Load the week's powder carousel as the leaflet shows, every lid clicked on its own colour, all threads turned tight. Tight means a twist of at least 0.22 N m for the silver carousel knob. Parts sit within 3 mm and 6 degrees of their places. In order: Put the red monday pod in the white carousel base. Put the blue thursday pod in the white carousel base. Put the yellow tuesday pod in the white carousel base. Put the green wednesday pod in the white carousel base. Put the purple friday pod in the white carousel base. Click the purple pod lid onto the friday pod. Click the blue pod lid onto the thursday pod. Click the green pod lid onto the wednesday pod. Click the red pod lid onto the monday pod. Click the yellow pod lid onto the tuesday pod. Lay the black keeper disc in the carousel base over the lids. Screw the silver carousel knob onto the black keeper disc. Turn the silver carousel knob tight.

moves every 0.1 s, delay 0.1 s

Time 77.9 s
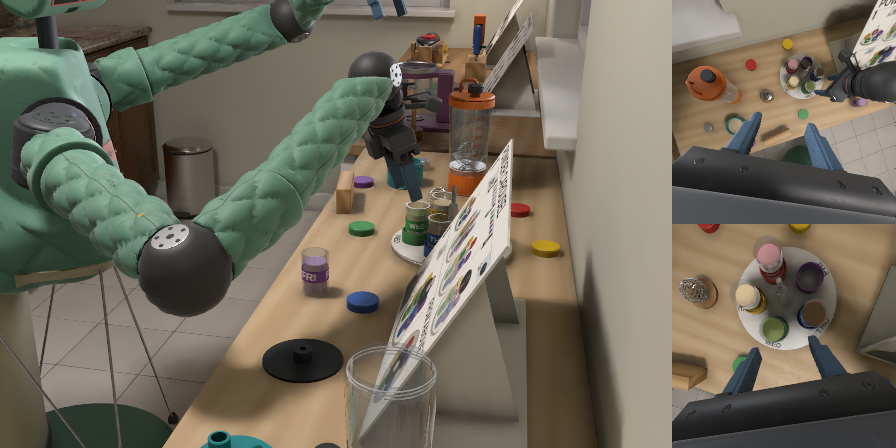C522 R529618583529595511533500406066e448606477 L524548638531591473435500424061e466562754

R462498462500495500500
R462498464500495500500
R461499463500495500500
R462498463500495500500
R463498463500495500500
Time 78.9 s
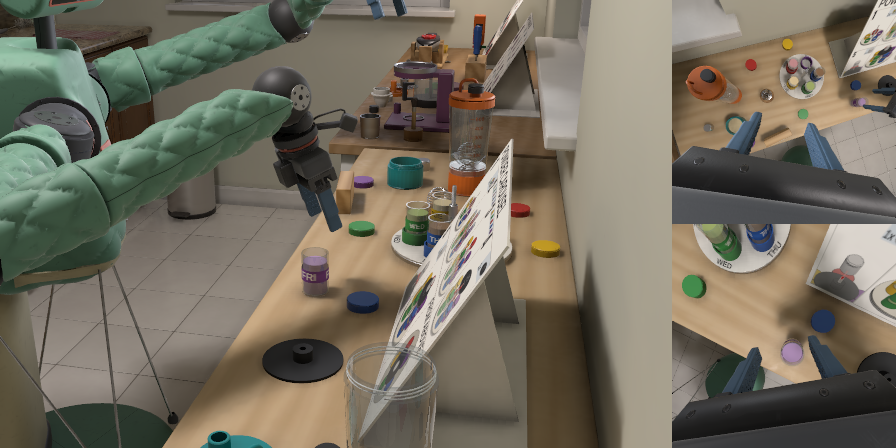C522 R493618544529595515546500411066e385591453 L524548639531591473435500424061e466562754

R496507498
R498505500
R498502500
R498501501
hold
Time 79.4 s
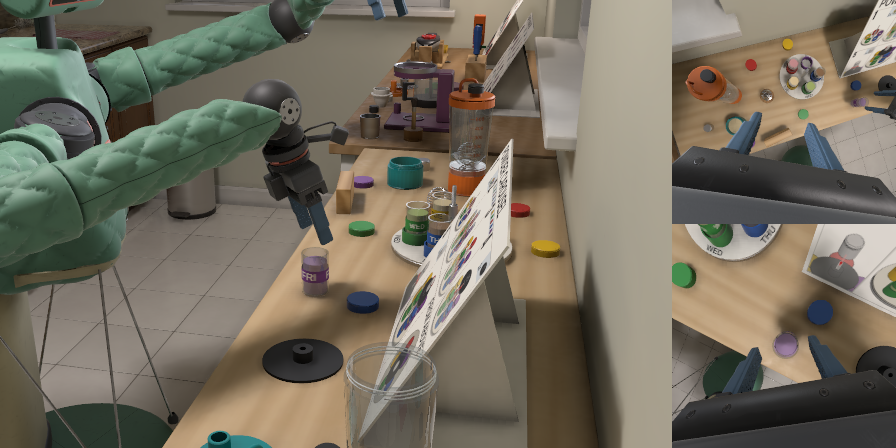C522 R492621543528595515546500411066e382590453 L525548638531591473435500424061e466562754

R499499501
hold
hold
R499507501
R499516501
R499521501e502502500
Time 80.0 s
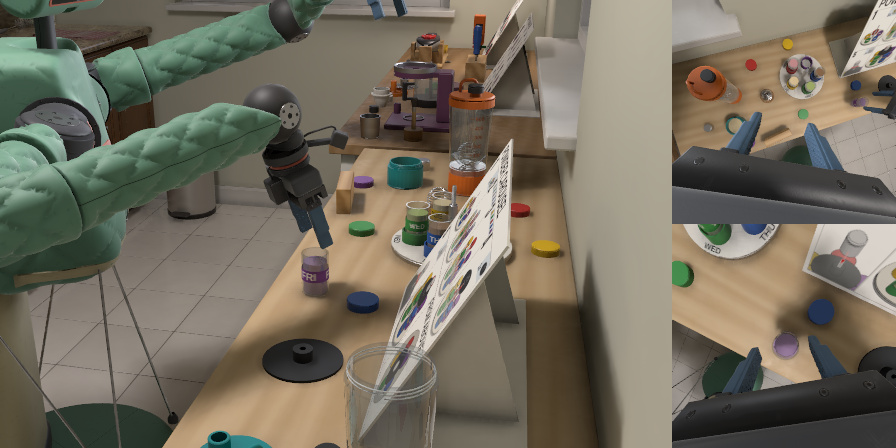C522 R492625543528595515546500411066e381590453 L524548639531591473435500424061e466562754

R499521500e502504500
R499517501e503503500
R499512501499500500460
R499507501499500500460
R499503501500500500460
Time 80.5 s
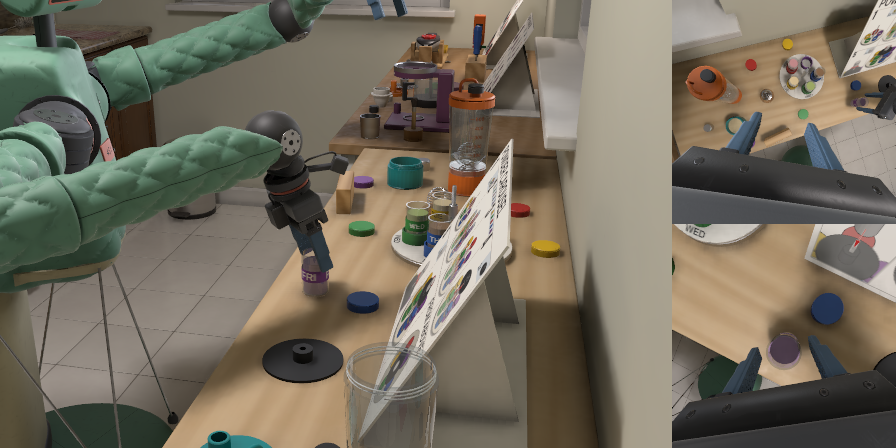C522 R492633543528595514546500411066e381591453 L524548639531591473435500424061e466562754

R499500500500500500460
R499499501500500500490
R499499501500500500490
R499499501500500500490
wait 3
R501490502
R505480504
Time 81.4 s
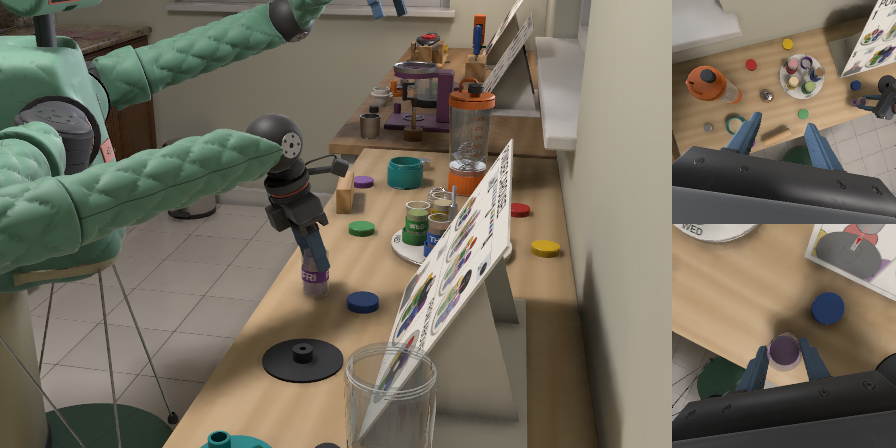C522 R492634543528595514546500411043e381591453 L524548639531591473435500424061e466562754

R516470508500502500500
R527466513500504500500
R536465519500506500500
R541469520500507499500
R543472521500508499500
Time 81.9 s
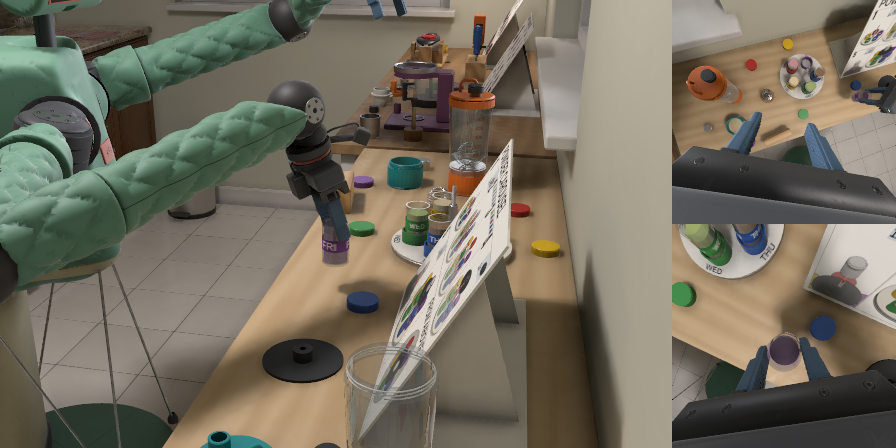C522 R504620549529595513541500409043e404596457 L525548639531591473435500424061e466562754

R545474522500508499500
R546476523499508500500
R546480523499508500500
R547483523499509499500e560507529
R547486523500509499500
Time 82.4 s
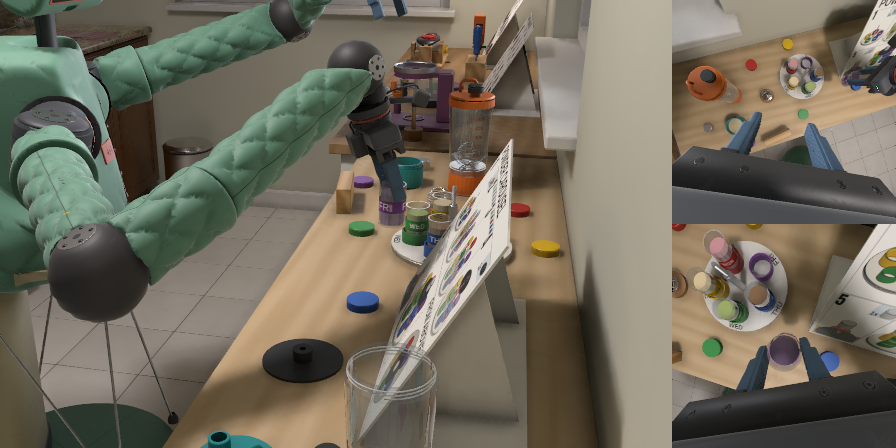C522 R526609559530595509529500404043e431602467 L525548639531591473435500424061e466561754

R549489524500509499500
R549494524500508499500
R548498523499507499500
R543502520499506499500
R536509517500505499500
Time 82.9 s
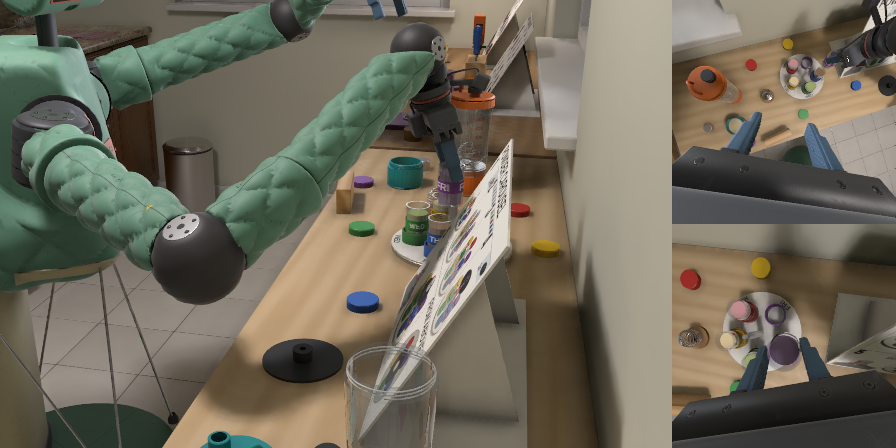C522 R551606571531595504515500401043e456603483 L525548639531591473435500424061e466561754

R527517513500504499500
R516525508
R508529504e503510503
R503525502
R500517501
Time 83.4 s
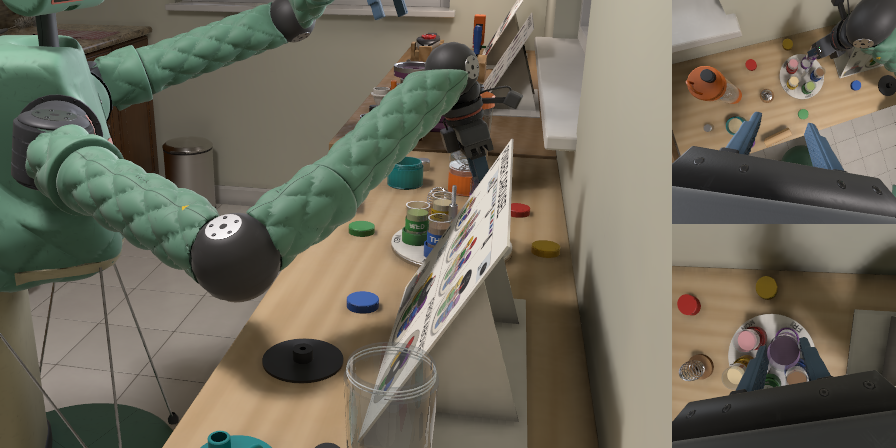C522 R564616577531595502509499400043e464607490 L524548638531591473435500424061e466561754

R498509501
R498505501
R499501501
R499500501
hold
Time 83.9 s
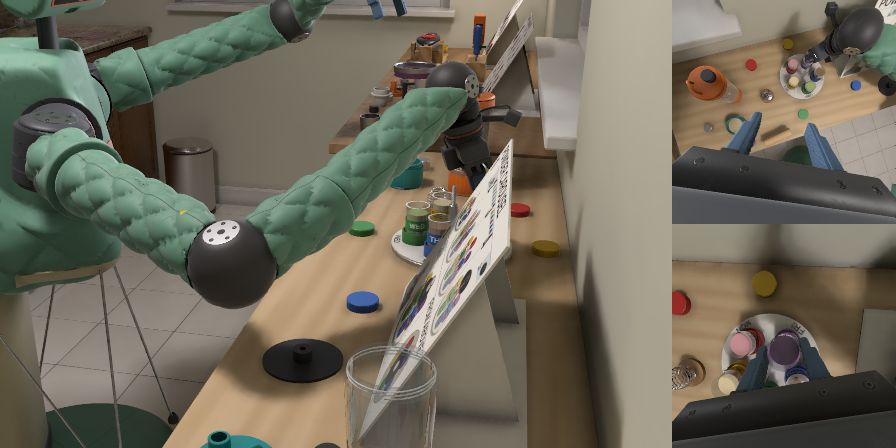C522 R564622577532595502509499400043e463609490 L524548639531591473435500424061e466562754

hold
hold
R499503500
R499508499500501500500
R499513499
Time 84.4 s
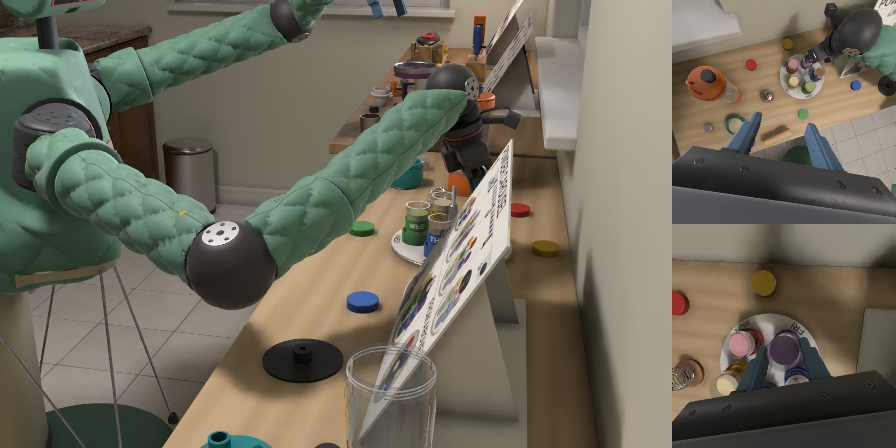C522 R564624577532595502509499400043e463609489 L524548639531591473435500424061e466562754

R498514500
R498514501
R499511501
R499505501
R499501501
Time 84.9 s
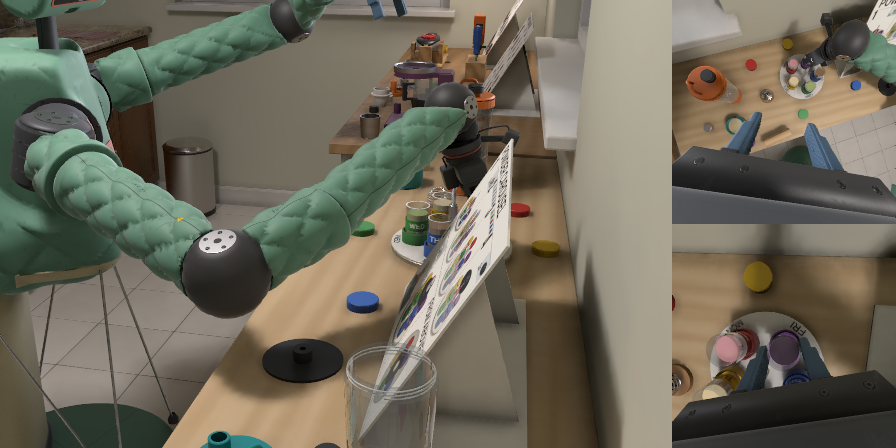C522 R564631577532595502508500400043e462612488 L524548638531591473435500424061e466562754

hold
hold
R499499501500500500515
hold
hold
hold
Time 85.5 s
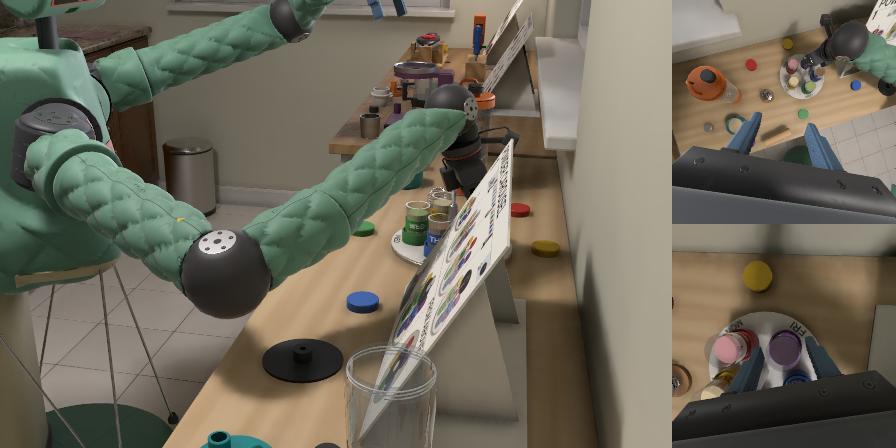C522 R564631577532595502508500400058e462612488 L525548639531591473435500424061e466562754

hold
hold
R498487501
R499476502500499500515
R499464507
R498460513500498500500
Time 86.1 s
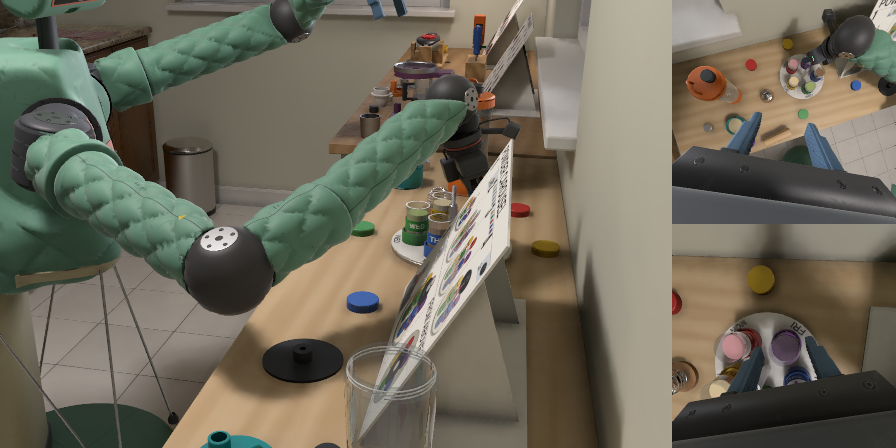C522 R564626577531595503509500400058e462611489 L524548638531591473435500424061e466562754

R496468521500497499500
R495483528500497499500
R493496539500497499500
R490503548500496499500e521503523
R486506555500495499500
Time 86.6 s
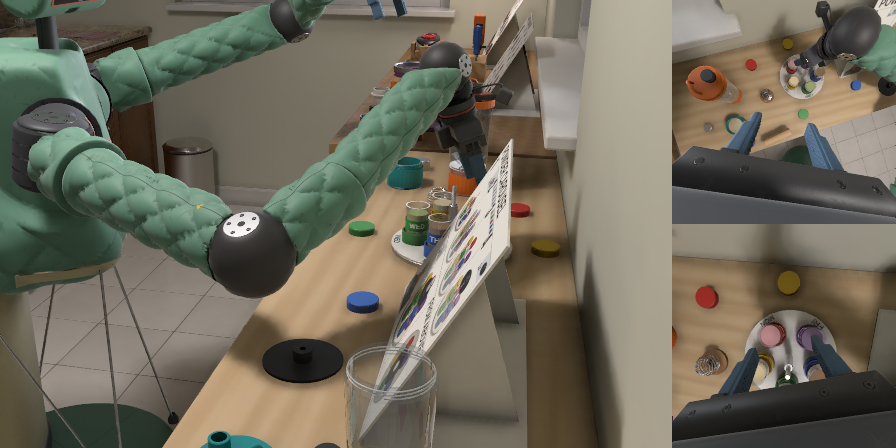C522 R562616591532594504514500401073e470608496 L524548638531591473435500424061e466562754

R482505556501494499500
R478506556501494498500
R477506554501494498500
R475506554500494498500
R474505553500494499500
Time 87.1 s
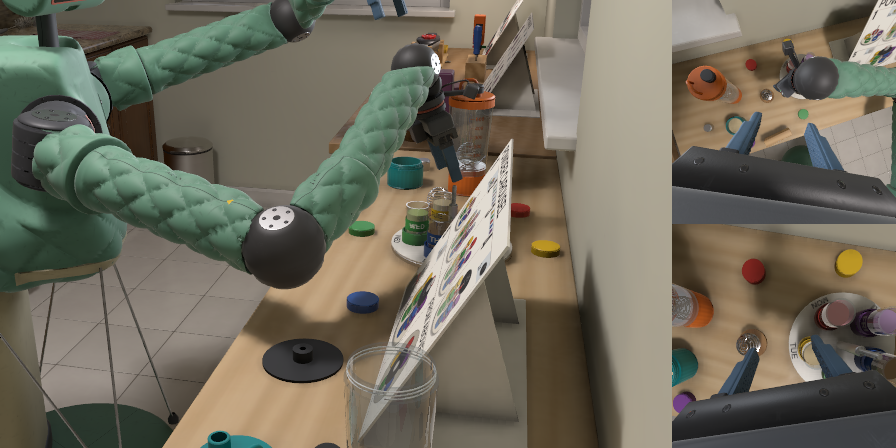C522 R551620621534593509525500403073e481611510 L524548639531591473435500424061e466561754

R472505553501494499500
R471506551501494499500e517506527
R469507552501494498500
R469505551501494498500
R468506551500494499500
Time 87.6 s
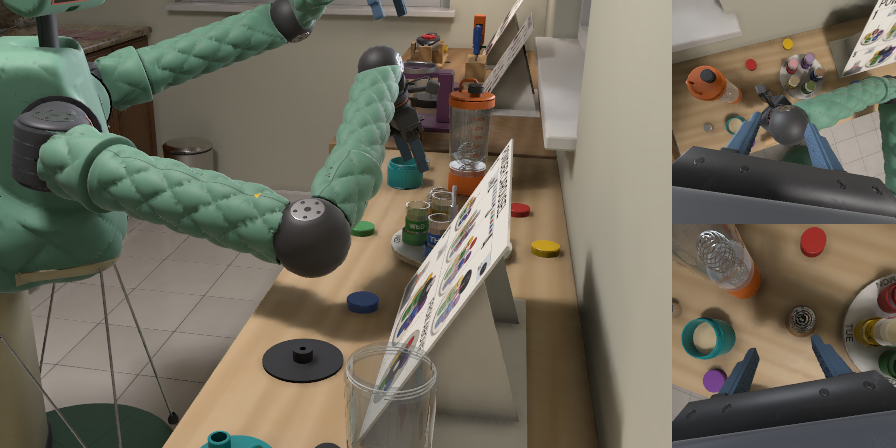C522 R536624648536592513535500406073e490613525 L524548639531591473435500424061e466561754

R467506551500494499500
R467506550500495499500
R467506548501496499500
R468507546501496499500
R471509542
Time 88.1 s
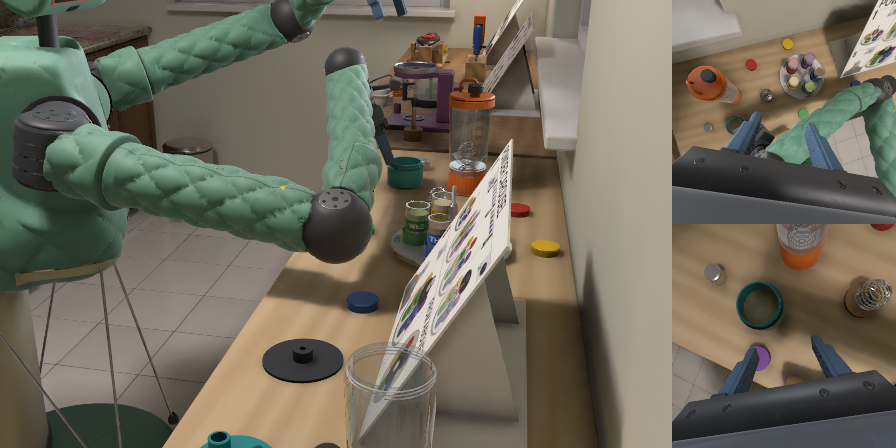C522 R519628672536592517543500410073e498616544 L524548639531591473435500424061e466561753

R479510530
R487510518
R494509507
R497507503
R499504501
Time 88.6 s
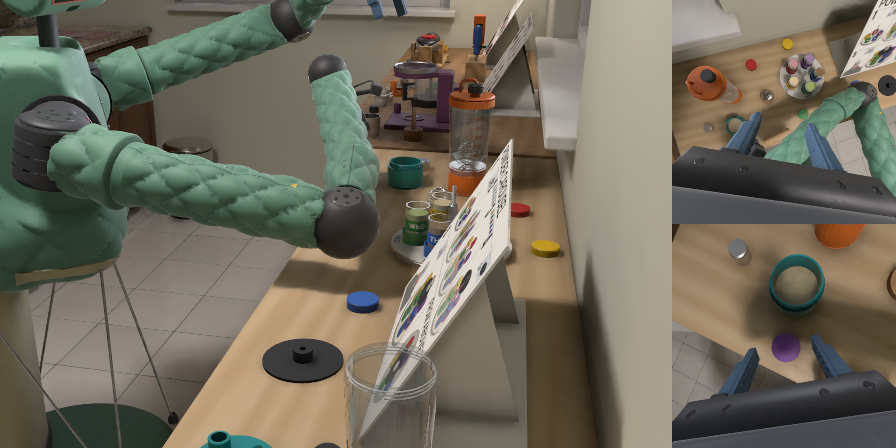C522 R513633681536592517543500410073e500618552 L524548638531591473435500424061e466561753

R499502501
hold
hold
hold
R498506500
R498514500500499499500
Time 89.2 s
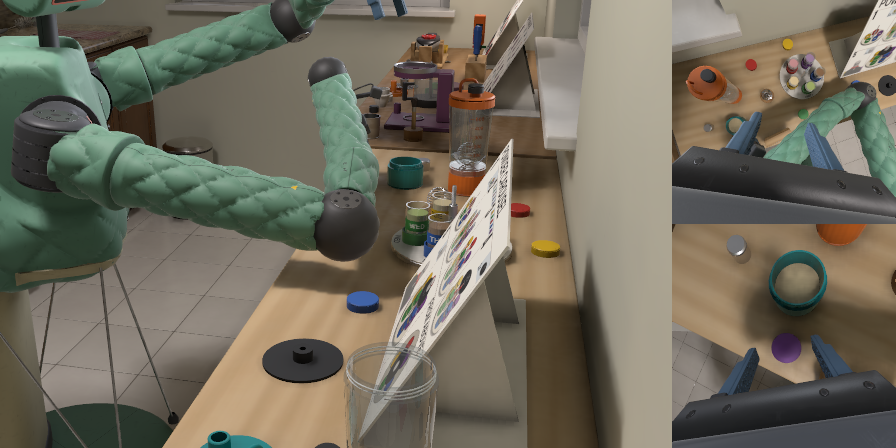C522 R513634681536592518543500410073e500620552 L524548639531591473435500424061e466561753

R498519501e497511497
R498519501e497511497
R498515501e498509498
R498511501500500500460
R499505501500500500460
